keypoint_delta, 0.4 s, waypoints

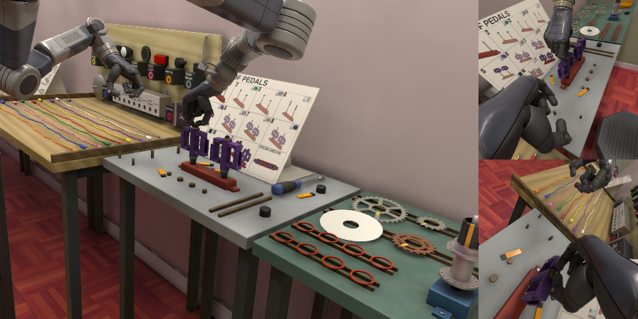R -100 259 1086, 1 100 0, -81 1 58, 0, tips 17 36 106, 19 56 109, 7 44 66, -9 40 58, -21 39 53. L -318 211 1156, 3 88 -47, -100 0 -6, 14, tips 18 -27 106, 17 -67 108, 6 -44 74, -10 -40 66, -21 -39 60. Base. Camera 390, 3 30 95, 100 -9 0

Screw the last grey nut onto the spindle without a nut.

R503502499490499492507499506t504521486i505478483m500501498r499501498l500501498 L500500500i501500500m500500500r500500500l500500500 B500500500
